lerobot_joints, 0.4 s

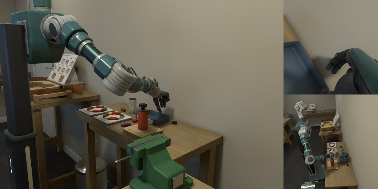R joints 11 57 -30 97 32 -27 15, 562 -307 79, 33 -7 -94, 89 34 29, 42, tips 15 18 124, 24 75 125, 7 75 126, -10 41 65, -22 39 60. Torso joints 876. Camera -436 -1062 432, 72 66 -22, 68 -74 1
{"j1.pos": 10.8, "j2.pos": 56.9, "j3.pos": -30.5, "j4.pos": 97.2, "j5.pos": 32.4, "j6.pos": -27.0, "j7.pos": 14.6, "grip.pos": 43, "thumb_x.pos": 14.5, "thumb_y.pos": 18.2, "thumb_z.pos": 124.1, "index_x.pos": 23.9, "index_y.pos": 74.9, "index_z.pos": 125.0, "middle_x.pos": 6.5, "middle_y.pos": 74.7, "middle_z.pos": 125.6, "ring_x.pos": -9.8, "ring_y.pos": 40.7, "ring_z.pos": 65.4, "little_x.pos": -21.5, "little_y.pos": 39.2, "little_z.pos": 59.8, "t1.pos": 875.5}

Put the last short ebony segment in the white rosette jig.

{"j1.pos": 24.9, "j2.pos": 60.8, "j3.pos": -41.0, "j4.pos": 82.3, "j5.pos": 61.8, "j6.pos": -33.0, "j7.pos": -0.1, "grip.pos": 43, "thumb_x.pos": 14.6, "thumb_y.pos": 18.3, "thumb_z.pos": 124.1, "index_x.pos": 23.9, "index_y.pos": 75.0, "index_z.pos": 125.0, "middle_x.pos": 6.5, "middle_y.pos": 74.9, "middle_z.pos": 125.5, "ring_x.pos": -9.9, "ring_y.pos": 40.7, "ring_z.pos": 65.2, "little_x.pos": -21.1, "little_y.pos": 39.3, "little_z.pos": 59.2, "t1.pos": 875.5}
